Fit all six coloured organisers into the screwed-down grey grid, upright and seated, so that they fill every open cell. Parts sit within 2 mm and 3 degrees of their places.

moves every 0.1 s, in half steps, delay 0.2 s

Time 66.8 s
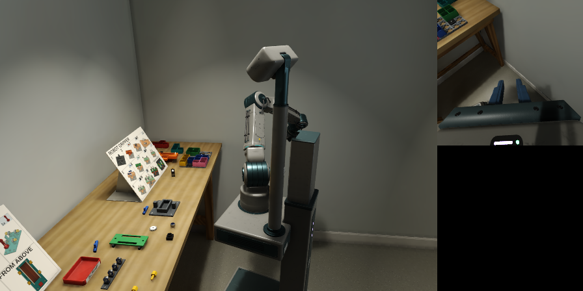C521 R594665678461576552580500560026e547582613

B500500415
B500500414
B500500414
B500500414
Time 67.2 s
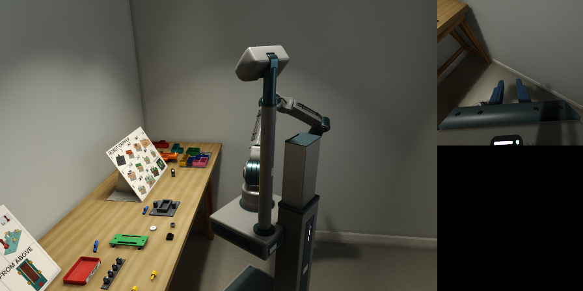C521 R627665662475576560592500539026e566582611

B500500415
B500500417
B500500419
B500500422
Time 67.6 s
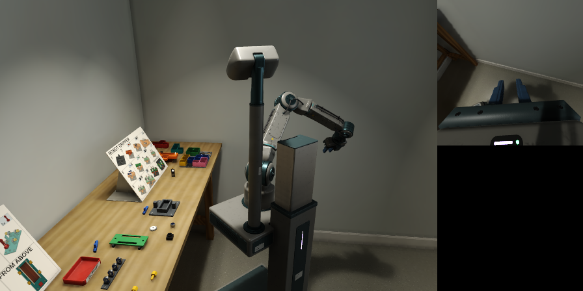C521 R653665641489576564598500517026e580582606

B500500425
B500500430
B500500434
B500500439
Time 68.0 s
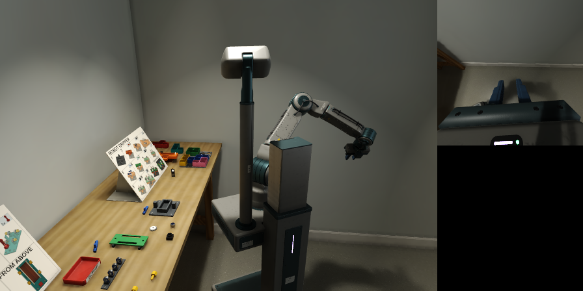C521 R674665614504576565600500494026e594582596

R500500502 B500500444
B500500450
R498500502 B500500457
B500500463
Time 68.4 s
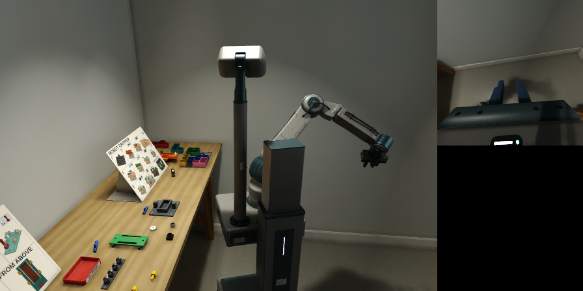C521 R686665589516576563597500475026e605582587

B500500470
B500500476
B500500484
R500500502 B500500491
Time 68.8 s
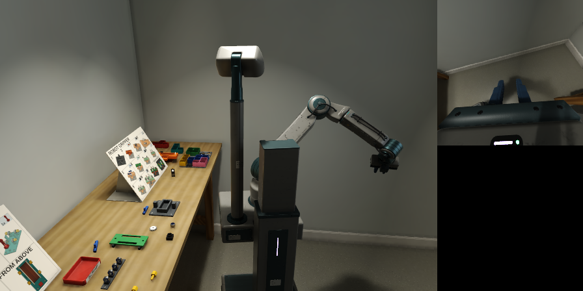C521 R690665573523576561593500464026e610582580

B501500497
B506500500
B514500501
B522500501
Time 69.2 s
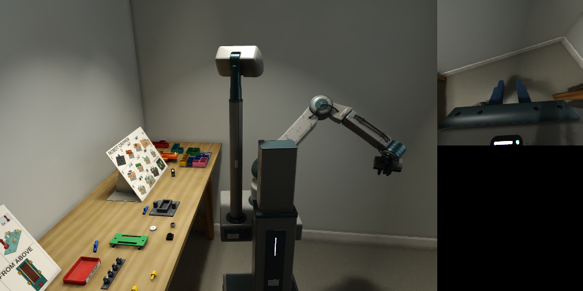C521 R692665568525576560592500461026e611582578

B530500500
B538500500
B545500500
B551500500
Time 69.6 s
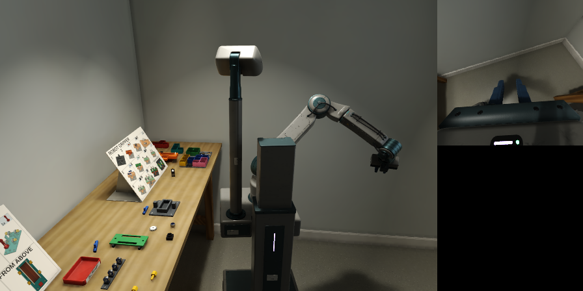C521 R691665577525576560592500461026e611582587

B556500500
B561500501
B565500501
B568500501
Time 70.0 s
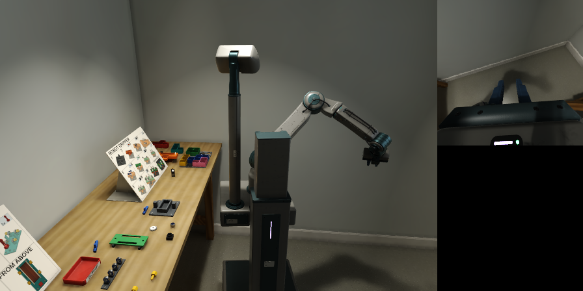C521 R691665602525576560592500461026e611582615

B570500500
B571500500
B571500500
B571500500
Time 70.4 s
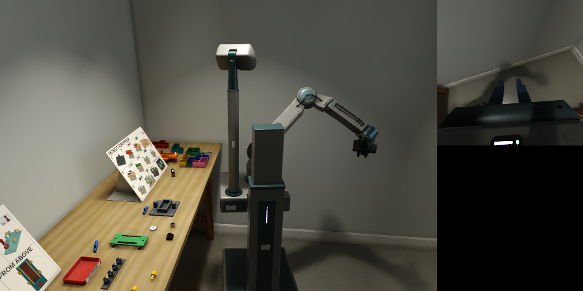C521 R691665628525576560592500462026e611582637

B569500500
B566500501
B562500501
B558500500
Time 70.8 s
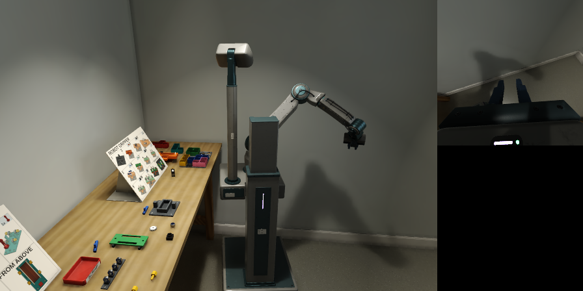C521 R691665662525576560592500462026e611582675

B552500500
B546500500
B540500500
B533500500
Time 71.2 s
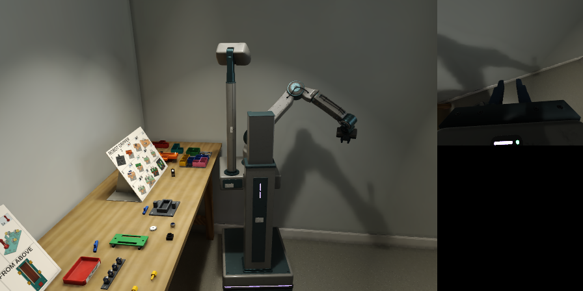C521 R691665684525576560592500462026e610582693

B525500500
B516500500
B508500500
hold
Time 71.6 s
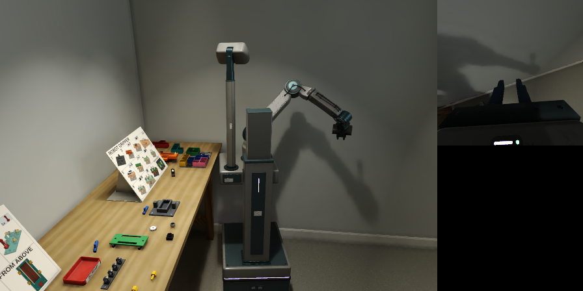C521 R691665699525576560592500462026e610582708

hold
hold
hold
R478510511498490500500
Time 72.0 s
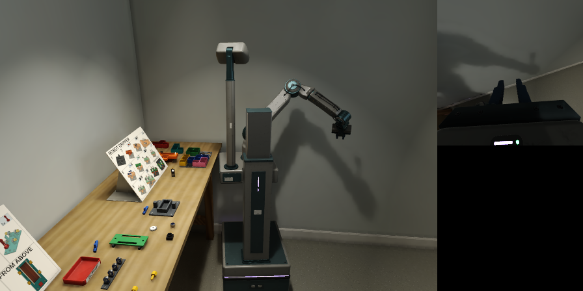C521 R691665701525576560592500462026e610582710

R455522524498478500500
R428530537496464500500
R406530544492454502500
R392522545490452502500
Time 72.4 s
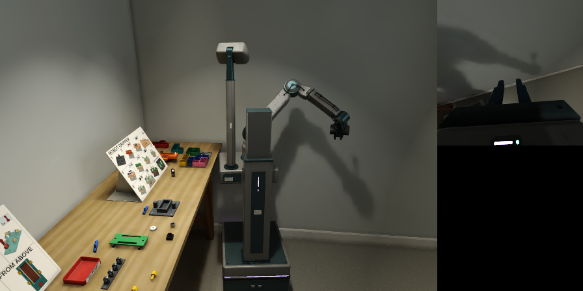C521 R686667703521576561595499469026e609581711

R386510543488450501500e449470526
R382498542486450499500e433462525
R380488540486450499500
R378480538486452499500
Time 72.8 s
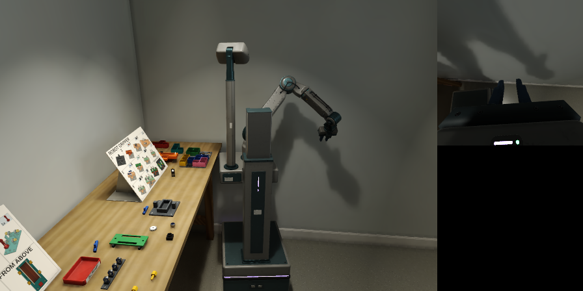C521 R661672714496581558600499508026e597574717

R375474534486452497500
R373472532486450495500
R371470530486450493500
R371468528488452493500
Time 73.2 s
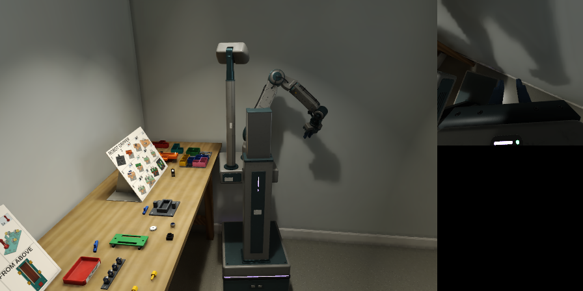C521 R638668721482586547592498539026e581565715

R371468526490452492500
R371470522490452492500
R373472520492450492500
R371474518494450492500
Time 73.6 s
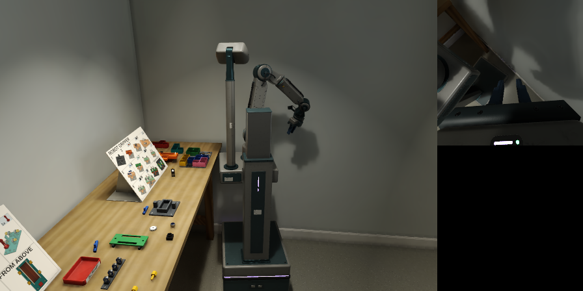C521 R606661728472592528569499573026e555553685

R369476518496452492500
R367478514498452494500
R364480510498450496500
R362484507498450496500
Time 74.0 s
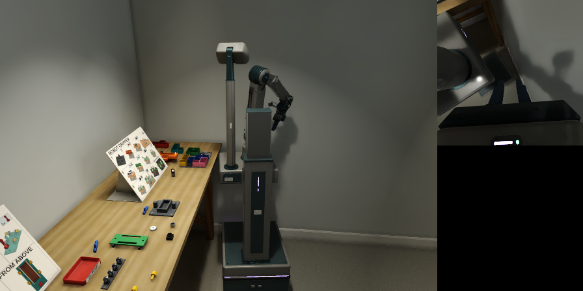C521 R582656731471594515542499591026e551555664

R362488503500450498500e518512467
R362492501500450500500e525506485
R362496497500448502500
R358500495500448504500
